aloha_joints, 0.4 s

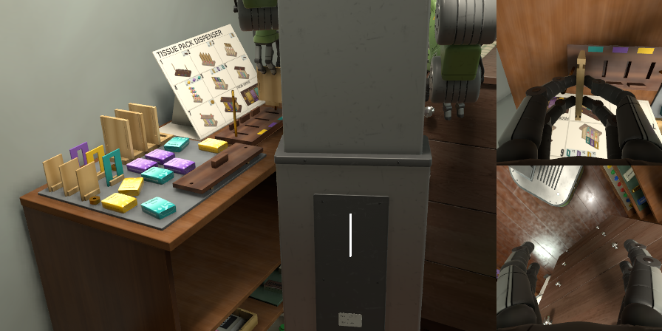R joints 0 -35 56 95 114 155 84, 369 -195 148, -1 0 -100, 87 50 0, 126, tips 18 -74 147, 18 74 147, -18 74 147, -18 -74 147. L joints 9 33 35 29 143 116 113, 661 285 170, 6 -2 -100, -94 32 -6, 5, tips 18 12 146, 18 -9 146, -18 -10 146, -18 11 146. Torso joints 769. Base. Camera -1168 -39 672, 89 20 -41, 19 -98 -7
[0.163, 0.584, 0.611, 0.511, 2.500, 2.018, 1.980, 0.04, 0.018, 0.012, 0.146, 0.018, -0.009, 0.146, -0.018, -0.010, 0.146, -0.018, 0.011, 0.146, -0.006, -0.617, 0.975, 1.653, 1.994, 2.700, 1.475, 1.00, 0.018, -0.074, 0.147, 0.018, 0.074, 0.147, -0.018, 0.074, 0.147, -0.018, -0.074, 0.147, 0.769, 0.000, 0.000, 0.000]

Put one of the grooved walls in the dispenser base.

[0.165, 0.581, 0.601, 0.516, 2.511, 2.002, 1.980, 0.00, 0.018, 0.002, 0.141, 0.018, 0.005, 0.139, -0.018, 0.006, 0.139, -0.018, -0.006, 0.139, -0.005, -0.615, 0.974, 1.651, 1.995, 2.701, 1.474, 1.00, 0.018, -0.074, 0.147, 0.018, 0.074, 0.147, -0.018, 0.074, 0.147, -0.018, -0.074, 0.147, 0.769, 0.000, 0.000, 0.000]
